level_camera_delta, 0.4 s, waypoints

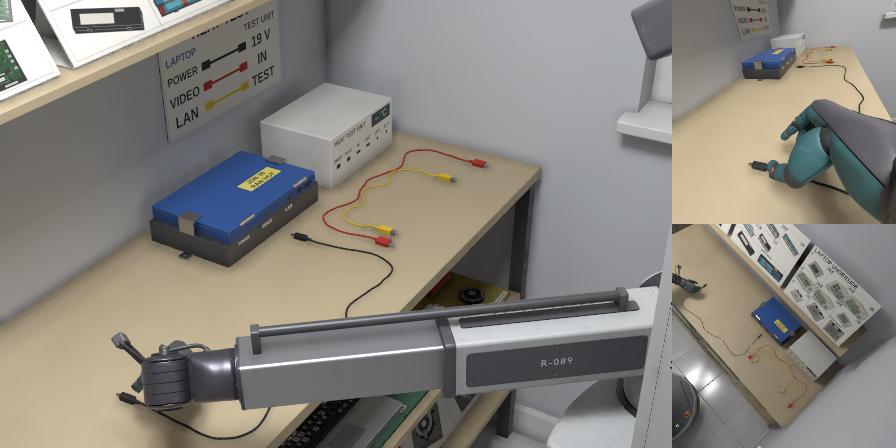R -323 1005 1231, -59 71 37, 53 0 85, 18, tips 15 21 122, 15 74 123, 7 36 87, -9 32 78, -19 32 71. Base. Camera 1074, -1 51 86, 100 2 0

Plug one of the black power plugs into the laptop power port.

R496507495501500501499t500500500i499500500m500500500r500500499l501500500 B500500500
